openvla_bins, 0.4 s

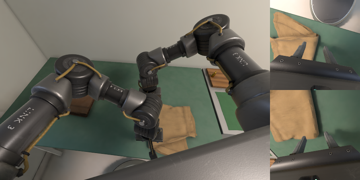R 93 76 707, 16 60 78, -98 2 18, 62. L 73 238 586, 16 56 81, -98 2 18, 59. Base. Head -14 53. Camera 694, 0 -60 -80

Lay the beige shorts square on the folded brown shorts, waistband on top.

130 132 133 128 128 128 143 129 131 134 128 128 128 137 128 128 128 128 128
